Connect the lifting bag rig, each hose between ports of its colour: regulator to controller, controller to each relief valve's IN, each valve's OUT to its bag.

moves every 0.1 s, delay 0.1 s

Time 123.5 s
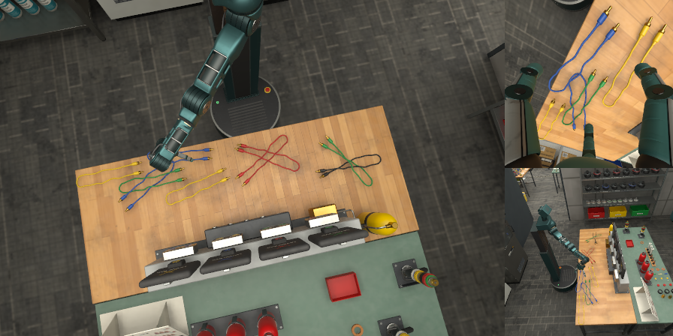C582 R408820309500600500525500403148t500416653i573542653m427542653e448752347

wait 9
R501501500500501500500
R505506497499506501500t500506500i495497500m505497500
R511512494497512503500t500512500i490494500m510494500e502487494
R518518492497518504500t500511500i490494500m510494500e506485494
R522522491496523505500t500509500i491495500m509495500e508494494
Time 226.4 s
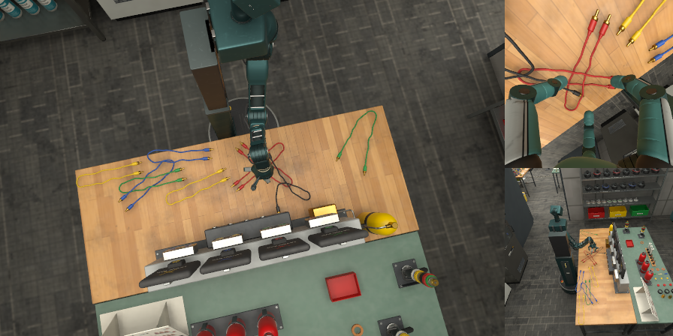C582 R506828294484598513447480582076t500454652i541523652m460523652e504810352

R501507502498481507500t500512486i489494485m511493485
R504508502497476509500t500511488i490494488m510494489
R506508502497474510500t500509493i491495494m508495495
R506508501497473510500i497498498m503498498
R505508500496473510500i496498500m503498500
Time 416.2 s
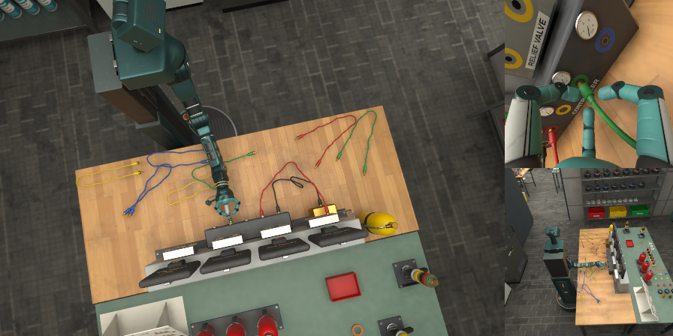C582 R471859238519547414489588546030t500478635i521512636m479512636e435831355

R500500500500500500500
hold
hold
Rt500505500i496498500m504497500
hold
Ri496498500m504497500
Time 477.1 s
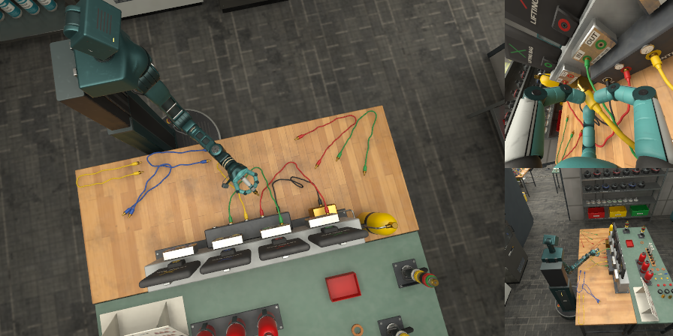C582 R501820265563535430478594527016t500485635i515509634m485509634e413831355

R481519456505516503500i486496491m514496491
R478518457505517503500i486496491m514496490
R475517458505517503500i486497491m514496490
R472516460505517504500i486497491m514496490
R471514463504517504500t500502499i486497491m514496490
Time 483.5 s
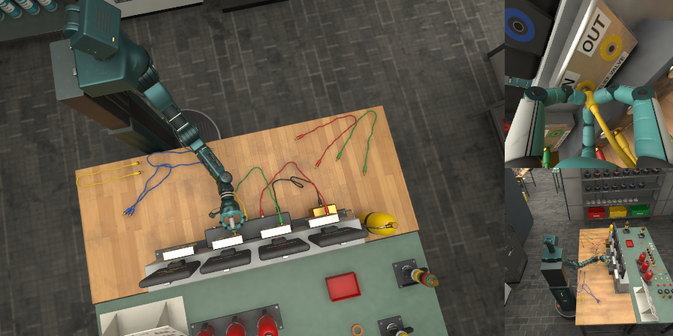C582 R479833222518541411491591540014t500487633i515508634m486508634e426819332

R499500501499500500500t500497501i501501500m498501500
R498500505497500499500t500496500i502501499m498501499
R497500509495500499500t500493501i504503500m496502500
R497499511494499499500t500493502i506503501m495503501
R498499510495499499500i504502502m496502502
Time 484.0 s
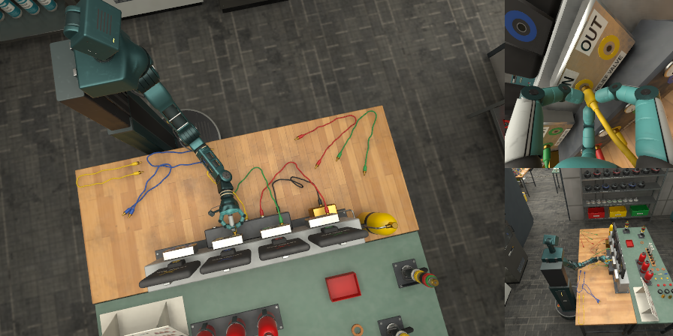C582 R478833224519537409492593536022t500482634i517510634m483510634e425821334

R499499506t500497502i501501502m499501502
hold
hold
hold
hold
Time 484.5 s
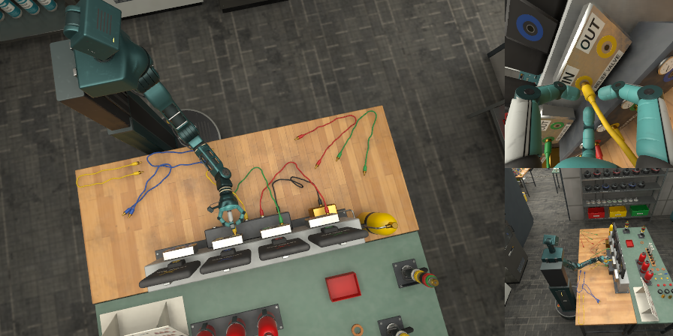C582 R477832227520533408492594532031t500477636i521512636m480512636e423822337

hold
Rt500503500i498499500m502499500
Rt500506500i496498500m504498500
Ri496498500m504498500
Rt500504500i496498500m504498500
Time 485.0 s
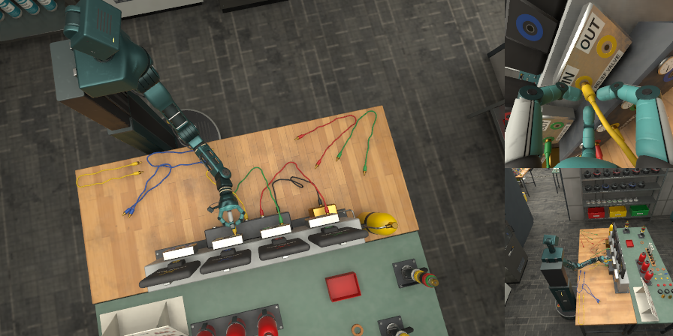C582 R478832227520533408492594532024t500481636i518511636m482510636e424822337

Rt500503500i496498500m504498500
Rt500503500i496498500m504498500
Rt500503500i496498500m504498500
Rt500504500i496498500m504497500
Rt500504500i496498500m504497500
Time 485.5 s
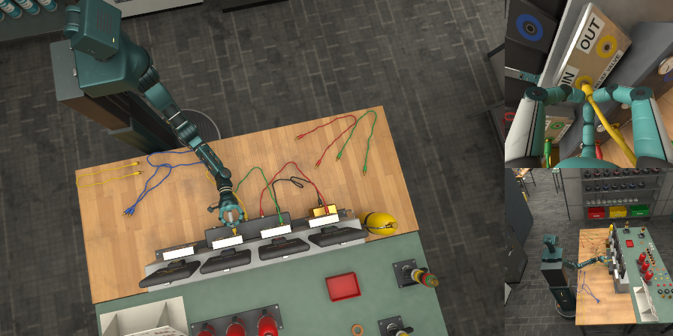C582 R478832227520533408492594532013t500485637i513508636m487507636e424822337

Rt500504500i496497500m504497500
Rt500504500i496497500m505497500
Rt500505500i495497500
Rt500499500i495497499m501499499
Rt500510493i486492489m514492489
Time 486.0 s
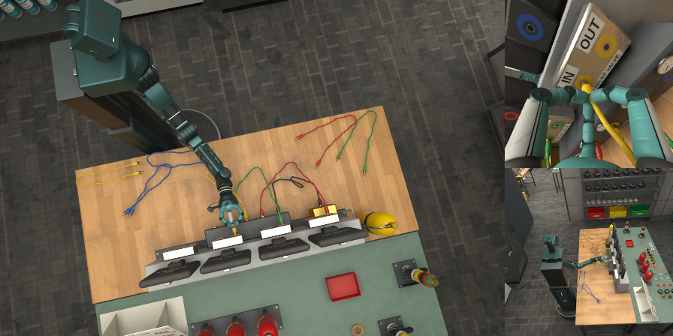C582 R477832227520533408492594532005t500490638i510506638m490506638e423822337

Rt500520483i475485473m526485473
Rt500524478i471483464m530483464
Rt500521479i471483463m530483462
R501499498t500522477i470483462m531482461
R502499496t500520480i472484467m529483466
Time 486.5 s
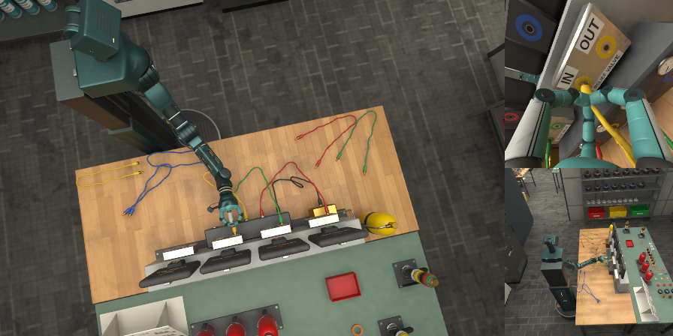C582 R477833226520533408492594532000t500496634i507504635m493504635e423822337

R502500493t500517484i474485473m526485473
R502501490t500515486i476486476m524486476
R502502487t500518483i474485472m527485471
R503502485t500520480i471484467m529483466
R503502485t500522478i470483463m531482462
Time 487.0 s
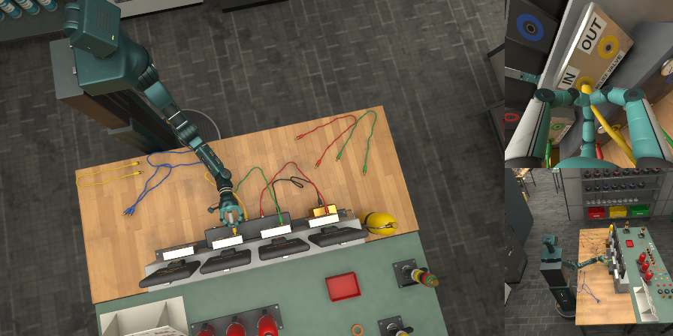C582 R478832226520532408492595531000t500496634i507504635m493504635e425821335

hold
R503503485
Rm531482463
Rt500521479
hold
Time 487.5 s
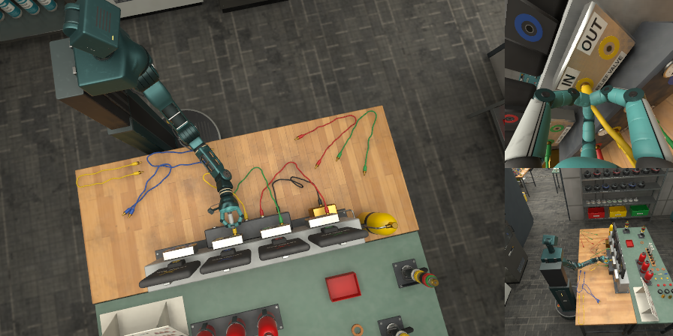C582 R478833225520532407492595531000t500496634i507504634m493504635e425820334

hold
hold
hold
hold
hold
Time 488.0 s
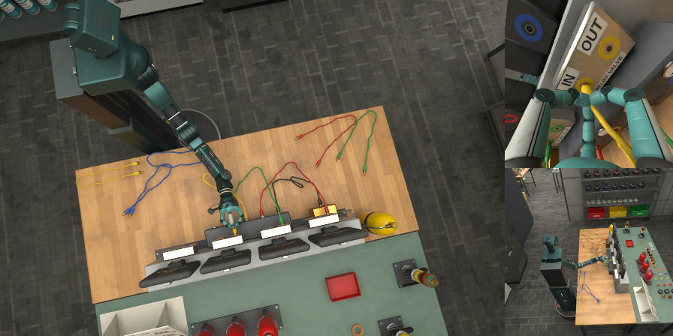C582 R478833225520532407492595531000t500496634i507504634m493504635e425820334

hold
R501501494
R500500499500500500500
R500500501
R500499501
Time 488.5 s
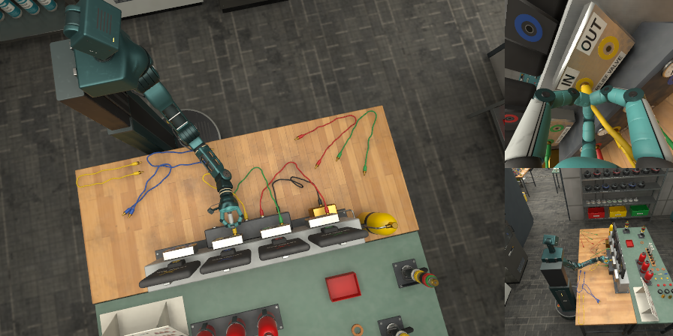C582 R478833225520532407492595531000t500496634i507504635m493504635e424821335

R500499501
Rt500519481i472484468m528484467
R501499501t500517484i475485473m526485473
Rt500514488i478487479m523487479
Rt500511491i481489484m519489484
Rt500512489i480488482m521488481
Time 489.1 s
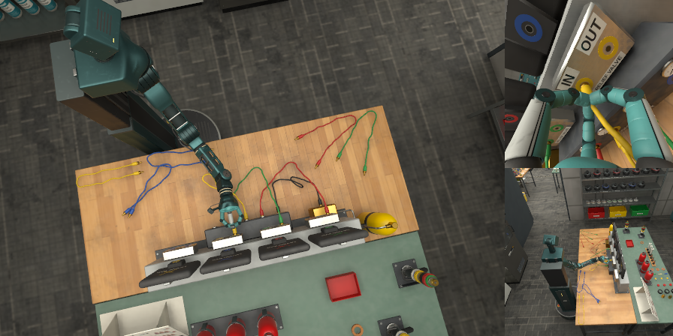C582 R478833225520532407492595531000t500496635i507504635m493504636e424821335

R500500500t500515486i477486477m524486476
Rt500518483i474485472m526485471
Rt500520481i472484468m528484467
Rt500518482i473485471m527484470
Rt500513486i478487477m522487476
Rt500498495i494496491m507496491
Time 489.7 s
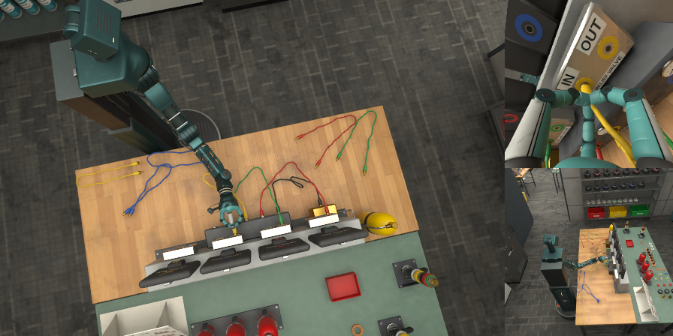C582 R478833225520532407492595531000t500496635i507504636m493504636e424821335

Rt500483502i510506499m490506499
Rt500479502i515509501m485509501
Rt500481504i516509502m484509502
Rt500491501i510506502
Rt500498500i503502501m497502501
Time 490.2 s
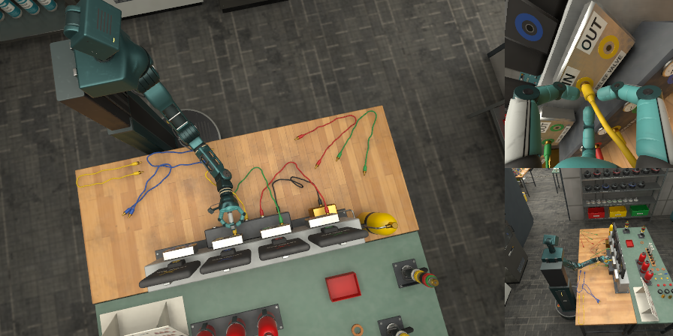C582 R478833225520532407492595531033t500475637i522513636m478512636e424821335

hold
hold
hold
hold
R500499500
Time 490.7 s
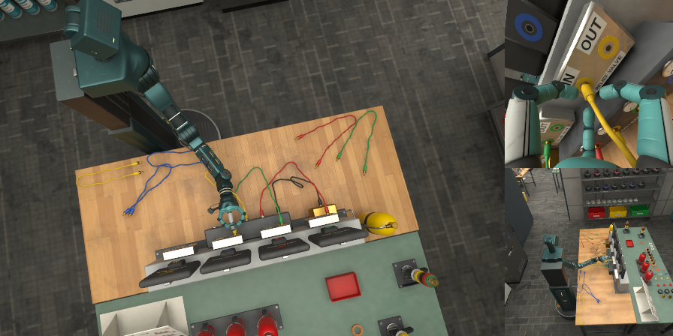C582 R478833225520532407492595531036t500474637i523513637m477513637e424821335

R500497503
R499494507
R497488517
R494480528
R493480536500496501500
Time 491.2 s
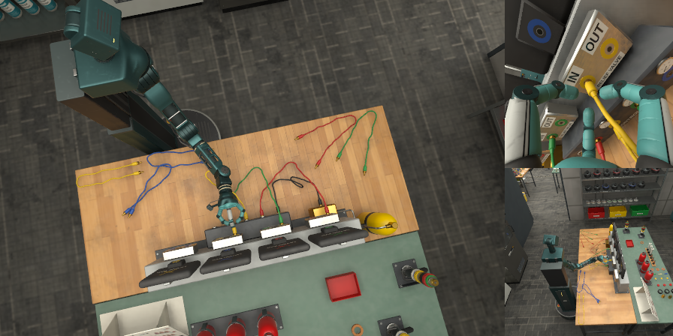C582 R477829230520532408492595531036t500474637i523513637m477513637e422824339

R492484541499489503500
R493493541499483505500
R494503538500479507500
R495513538502476508500
R496520540505474509500
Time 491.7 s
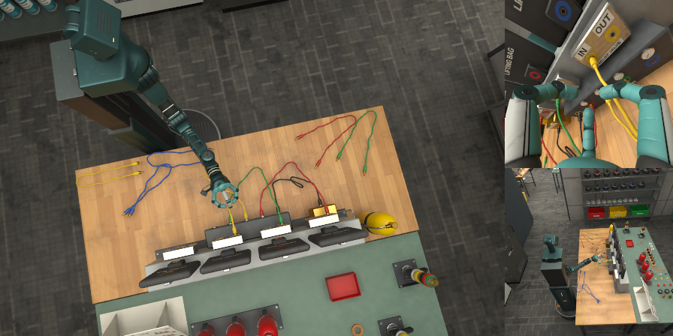C582 R474825252542535416476593527036t500474637i523513637m477513637e408832355

R496524542507474510500
R496527543508474511500
R496527543508473511500
R496526544508473511500
R495525544508473512500
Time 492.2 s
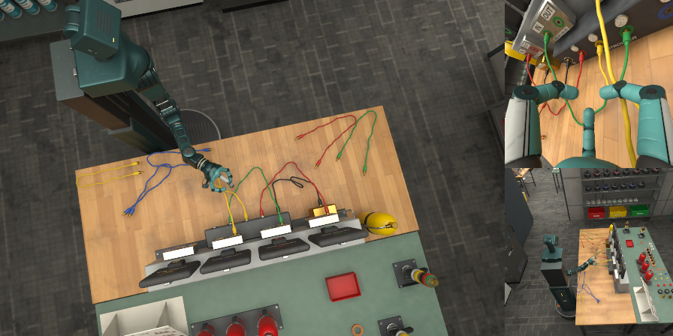C582 R472839276567555449447582519036t500474637i523513637m477513637e398834367

R494525544509473513500
R494521537508477511500
R495516527506483508500
R497509516504489504500
hold
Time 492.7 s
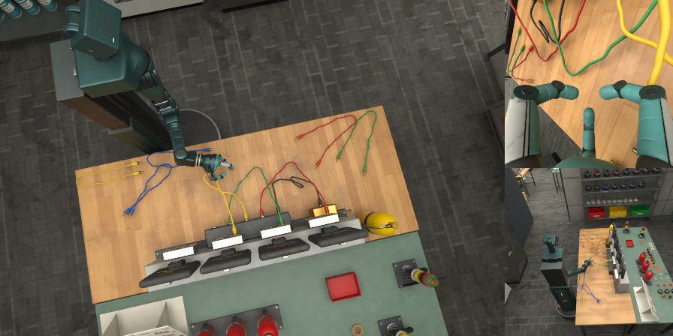C582 R469850297568572485428569503036t500474637i523513637m477513637e397834368

hold
hold
hold
B498500500
B489500500
B474500500
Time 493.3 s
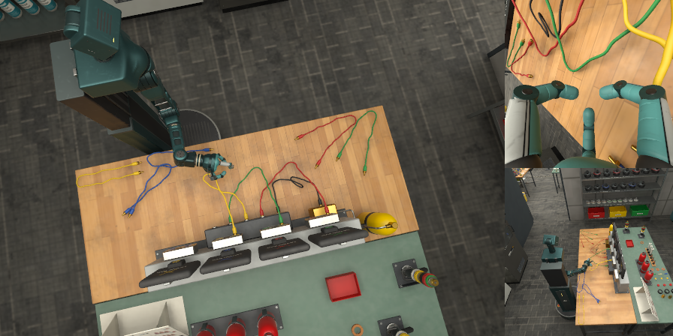C582 R469851298568572487428569502036t500474637i523513637m477513637e397834367

R497499500 B459500500
B449500500
B446500500
B449500500
B457500501
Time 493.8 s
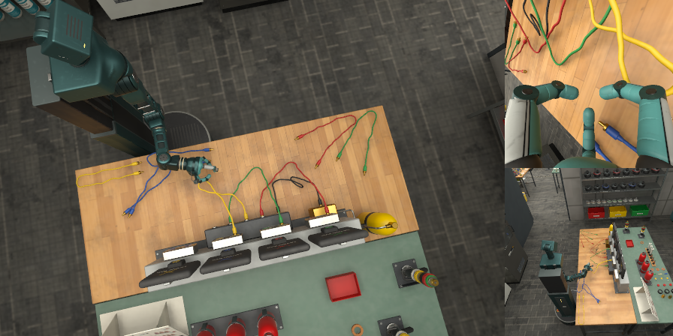C582 R447850293568572487428569502036t500474637i523513637m477513637e376834363

R503502501500500501500 B469500501
B485500500
hold
hold
R503501500
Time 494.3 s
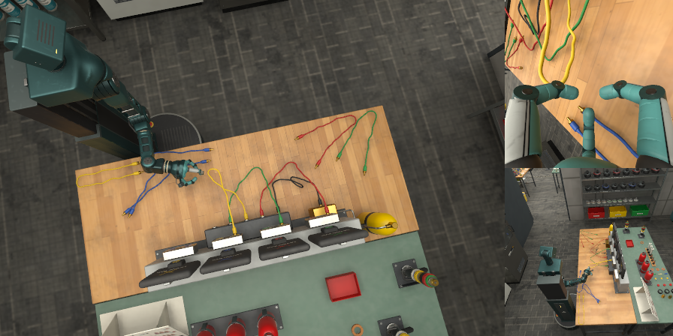C582 R433851290568572487428569502035t500474637i523513637m477513637e362834360

hold
hold
hold
hold
hold
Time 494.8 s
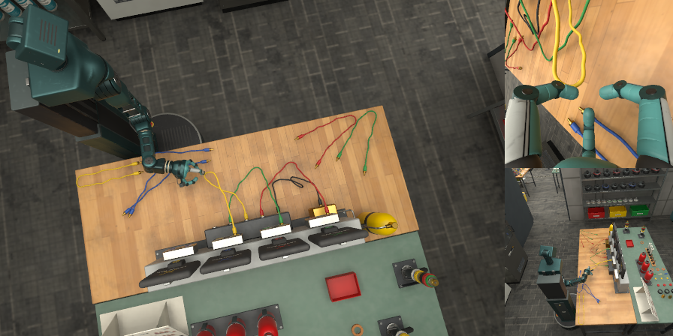C582 R434851290568572487427569502035t500474637i523513637m477513637e362834360

R498501509501496502500
R494503519503490503500
R491511528504486505500
R491518533504483507500
R492517529504485506500
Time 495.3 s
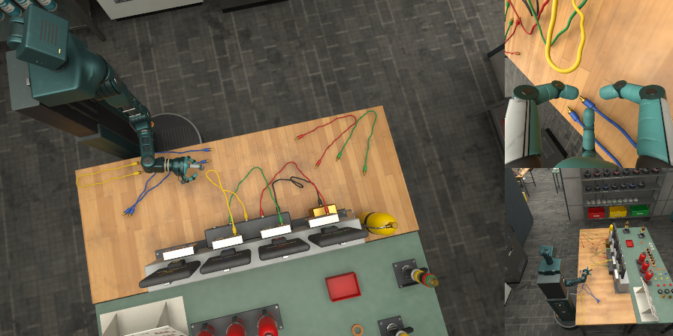C582 R432853298565576498424565494035t500474637i523513637m477513637e362834360

R494513521503489504500
R497507511502494503500
hold
R500500500500500500500
hold
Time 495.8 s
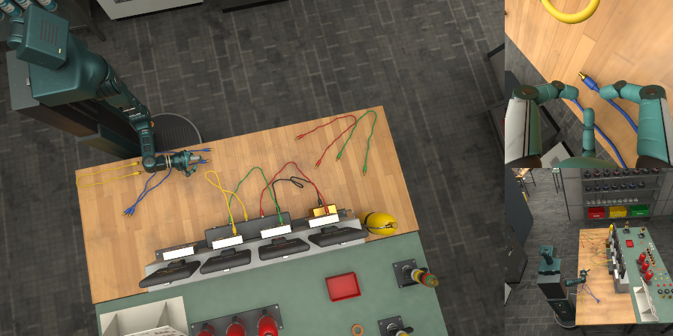C582 R429859308559580512422560484035t500474637i523513637m477513637e362834360

hold
R509510501
R517519502500501500500
R518521503
R515518502500501500500
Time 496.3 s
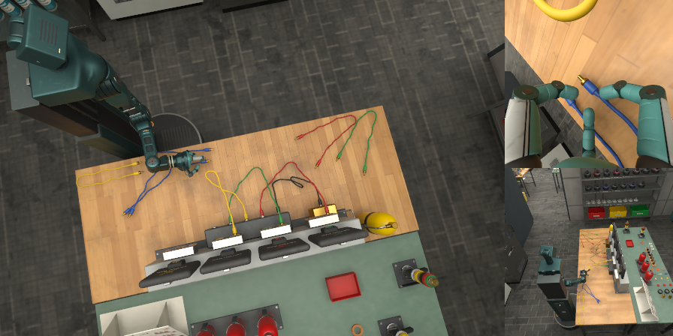C582 R433863308559580512422560484035t500474637i523513637m477513637e362834361

R510513501
R506507501
R503503501
hold
hold
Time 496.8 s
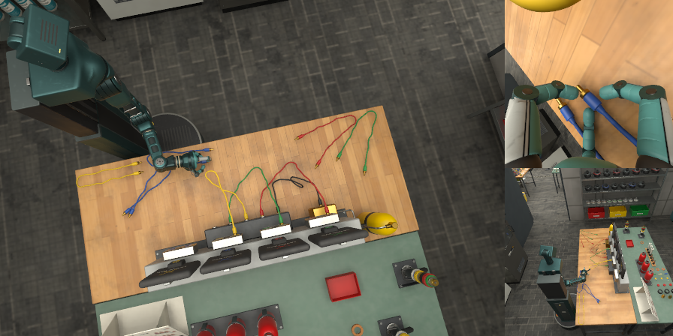C582 R438869309559580511422560485035t500474637i523513637m477513637e362834360

R501502501t500506500i495497500m505497500
Ri490494500m510494500
R501503501t500506500
Rt500504500i495497500m505497500
R501503500t500503500i500500499m500500499
Rt500503500
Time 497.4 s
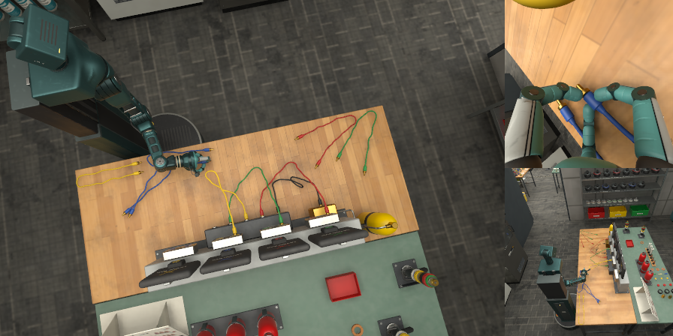C582 R438870309559580511422560485020t500481637i516509638m485509638e362834360

Rt500499500i498499499m502499499
Rt500501499i495497498m505497498
R500499501t500502498i494496497m506496497
R500495501i494496496m507496496
R501489500t500502498i493496496
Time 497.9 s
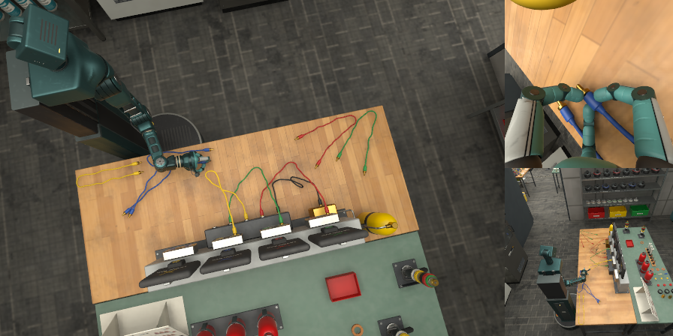C582 R438870309559580511421560485018t500483636i515509637m485509637e362834360

R500486500t500502499i493496495m507496495
R500486500t500502499i492495495m508495495
R500488500i491495494m509495494
R500487500
R500486500
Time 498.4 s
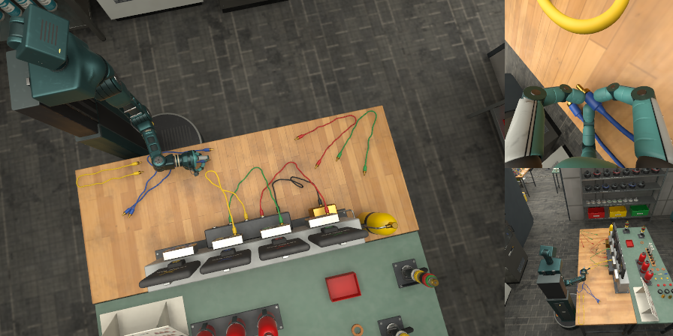C582 R438863309559580511422560485016t500485634i515509637m485509637e362834360

R500491500
R500497500
hold
hold
R495491499500505496500t500503498i489494493m511494493
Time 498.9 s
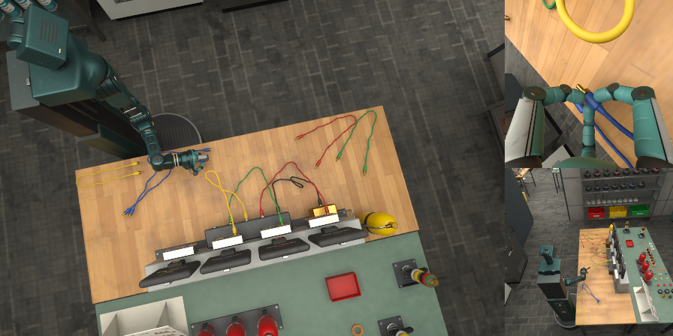C582 R438859309559580511422560485016t500485634i515509637m485509637e363834360

R489481497500510492500i489494492m511494492
R483470496500515489500
R479461495500518486500i488494492m512494492
R477456493500520484500t500501500
R476455489499520484500
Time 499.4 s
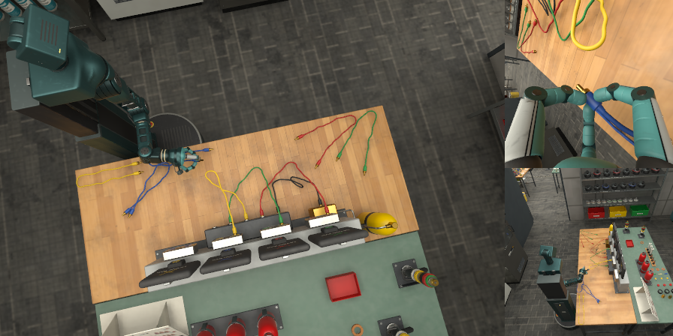C582 R430844307574567495433574503015t500487632i515509637m485508637e359834370

R476455482498520485500t500500501
R476456477497520486500i488494492
R475458475496519487500i488494492
R472460474496519487500i488494492
R470462473496519487500i488494492
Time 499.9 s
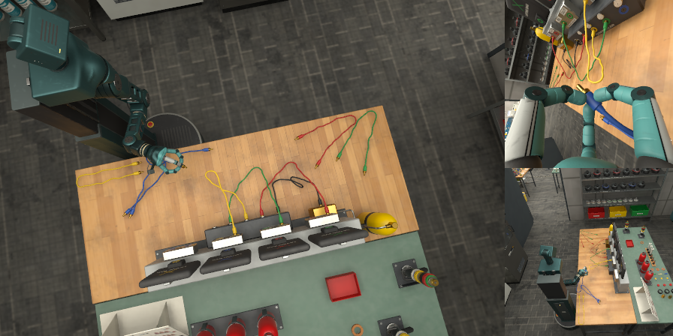C582 R417819295582544463460590519015t500487633i515509637m485508637e360832381

R468465474496519488500i488494492
R466466474496519488500i488494491m512494491
R464467473496519488500i488494491m512494491
R463469472496518488500t500500501i488494491m512494491
R464469473496517487500i488494491m512494491
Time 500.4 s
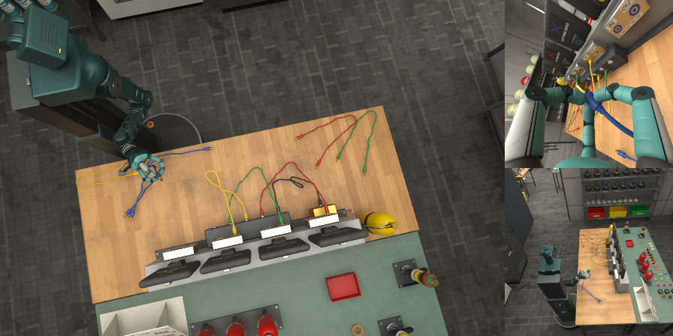C582 R398800279571522433490597522015t500487633i515509637m485508637e363832381

R465467473495516488500i488494491m512494491
R467465473494515489500i488495491m512495491
R469462475492513490500i487495491m513495491
R471459477491512492500i487495491m513495491
R475455478490511494500i487495491m513495491
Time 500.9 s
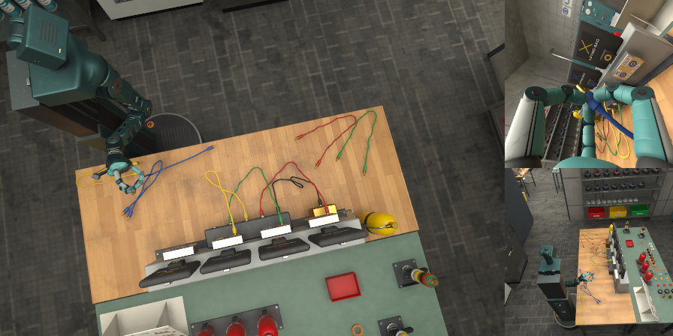C582 R379780264553500415515598510015t500487633i515509637m485508637e363834370

R480452479488509497500i487495491m513495491
R487450480487509503500t500499502i487495491m513495491
R492449480488510508500i487495491m513495491
R496451481488512511500i487495491m513495491
R498454482489515512500t500500501i487495491m513495491
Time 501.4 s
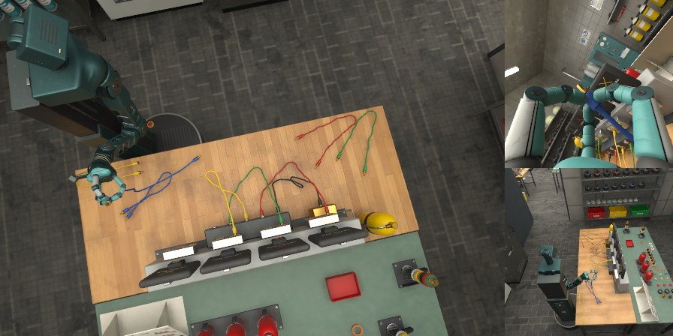C582 R371753253538482409511598485015t500487633i515509637m485508637e358832346

R498455485490516512500i487495491m513495491
R497457489491516511500i487495491m513495491
R496465492493514508500i487495491m513495491
R497475496495511504500i487495491m513495491
R498487498498506502500i487495491m513495491
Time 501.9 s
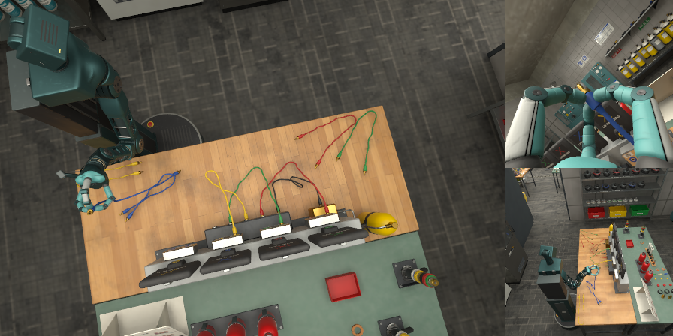C582 R368731246516472406487594469015t500486634i515509637m485508637e358824323

Ri487495491m513495491
Ri487495491m513495491
Ri487495491m513495491
Ri487495491m513495491
Ri487495491m513495491
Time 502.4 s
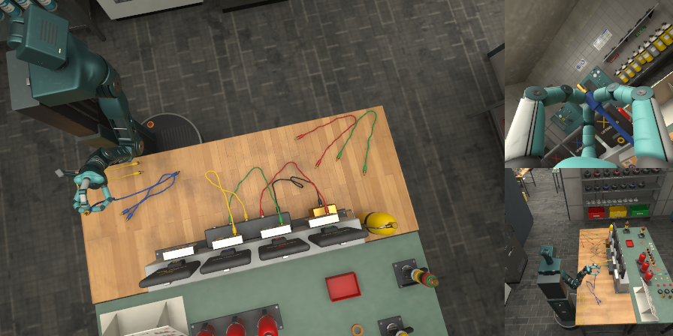C582 R368729245514471405485594469015t500486634i515509637m485508637e359823320

Ri487495491m513495491
Ri487495491m513496491
Ri487496491m513496491
Ri487496491m513496491
Rt500500501i486496491m513496491
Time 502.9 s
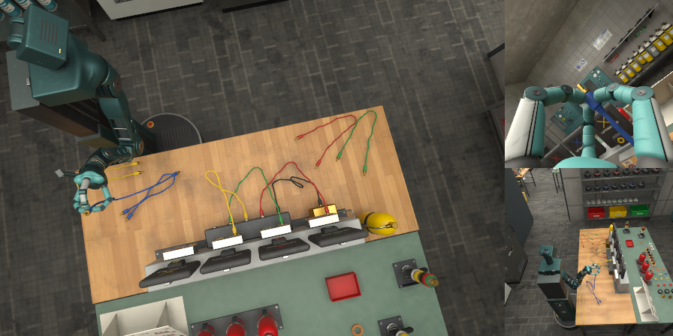C582 R368729245514471405485594469015t500486634i515509637m485508637e359823320

Ri486496491m513496491
Ri486496491m514496491
Ri486496491m514496491
R500498501500499500500i486496491m514496491
R503492502499496499500i486496491m514496491
R506483503499492498500i486496491m514496491
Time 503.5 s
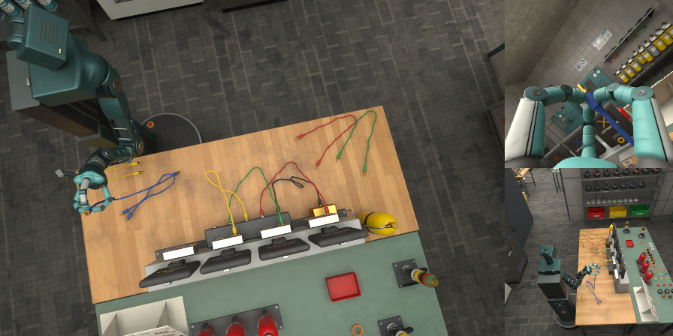C582 R368728245514471405485594469015t500486634i515509637m485509637e359823320

R509473506499487498500i486496491m514496491
R512464510498483498500i486496491m514496491
R512461513498484500500i486496491m514496491
R510460515497487502500i486496491m514496491
R507459517496492504500i486496491m514496491
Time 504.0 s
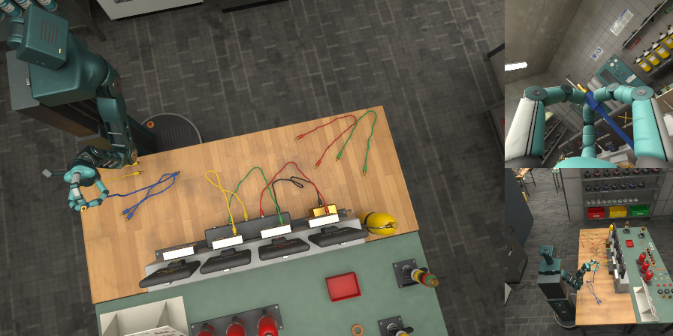C582 R374713250535468412496593464015t500486635i515509637m485508637e354813307

R506459517495495506500i486496491m514496491
R504459518494498507500i486496491m514496491
R503461519493500507500i486496491m514496491
R503468517494501506500i486496491m514496491
R502478512496502505500i486496491m514496491
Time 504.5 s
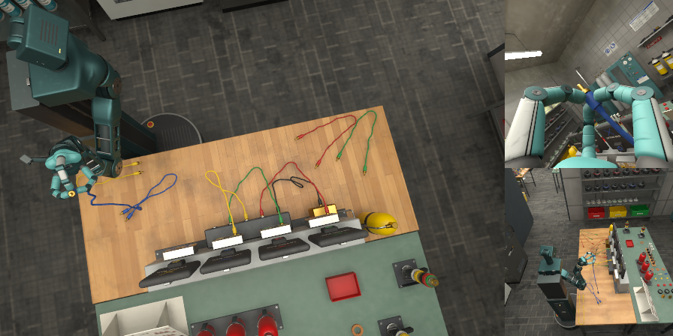C582 R377691259546464419489588455015t500486635i515509637m485509637e347793291

R501489506i486496491m514496491
R500496502i486496491m514496491
R500499500499500500500i486496491m514496491
R500500500i486496491m514496491
Ri486496491m514496491
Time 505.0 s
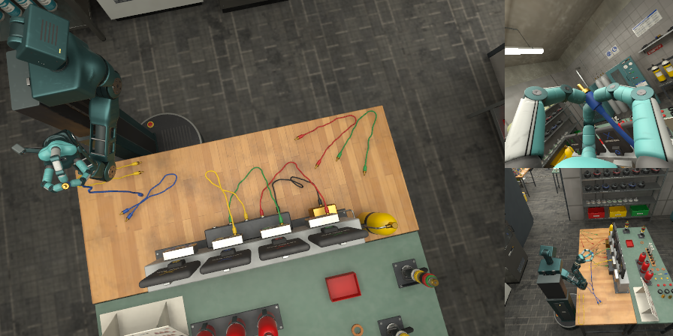C582 R378685263546463420484586451015t500486635i515509637m485508637e346786287

Ri486496491m514496491
Ri486496491m514496491
Ri486496491m514496491
Ri486496491m514496491
Ri486496491m514496491
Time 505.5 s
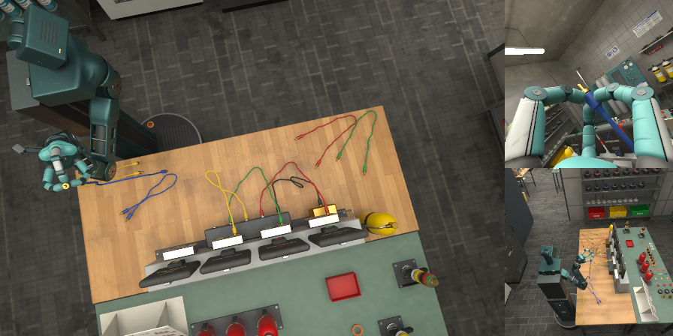C582 R378685263546462420484586451015t500486635i515509637m485508637e346786287

Ri486496491m514496491
Ri486496491m514496491
Ri486496491m514496491
Ri486496491m514496491
Ri486496491m514496491
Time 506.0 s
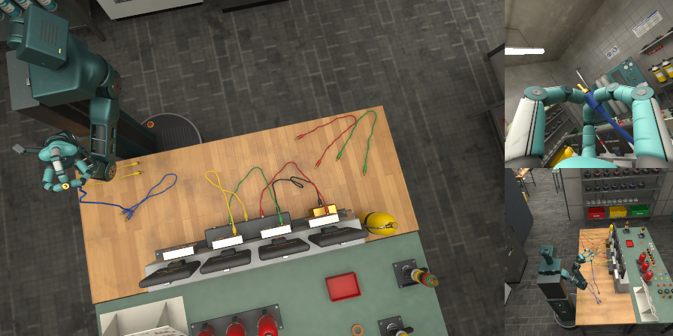C582 R378685263546462420484586451015t500486635i515509637m485509637e346786287

Ri486496491m514496491
Ri486496491m514496491
Ri486496491m514496491
Ri486496491m514496491
Ri486496491m514497491
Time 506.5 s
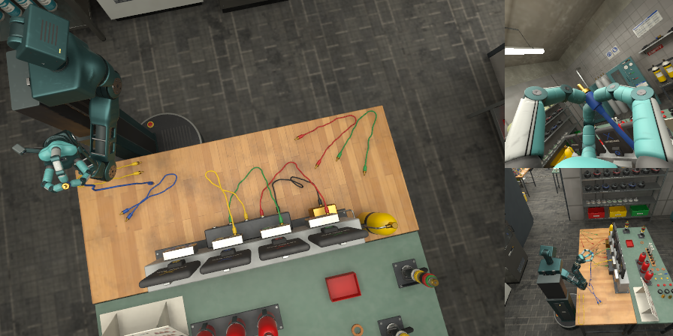C582 R378685263546462420484586451015t500486635i515509637m485508637e346786287

Ri486496491m514497491
Ri486497491m514497491
Ri486497491m514497491
Ri486497491m514497491
Ri486497491m514497491
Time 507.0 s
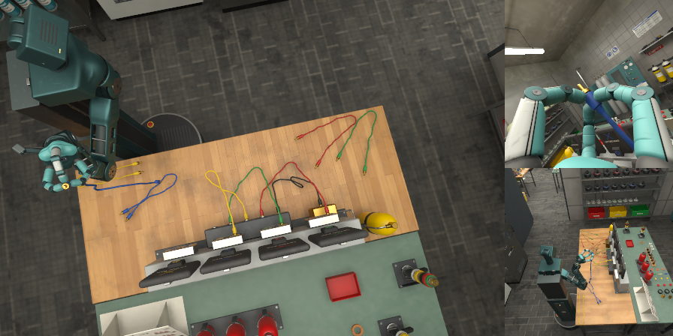C582 R378685263546462420484586451015t500486635i515509637m485509637e346786287

Ri486497491m514497491
Ri486497491m514497491
Ri486497491m514497491
Ri486497491m514497491
Ri486497491m514497491
